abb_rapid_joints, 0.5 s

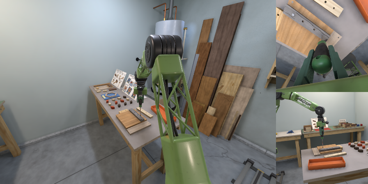R joints 0 32 89 0 59 17, 885 -6 209, 0 0 -100, -30 -95 0, 33. Torso joints 552. Base. Camera 31 178 670, 91 -17 -38, -19 -98 0
MoveAbsJ [0.4,32.3,89.0,-0.1,58.8,17.2], vmax, fine, tool0;
g_MoveTo 32.5;
Set_torso [551.8];
Set_base [0.0,0.0,0.0];

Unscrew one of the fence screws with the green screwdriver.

MoveAbsJ [0.4,32.4,88.9,0.0,58.9,62.8], vmax, fine, tool0;
g_MoveTo 23.2;
Set_base [0.1,-0.2,0.0];
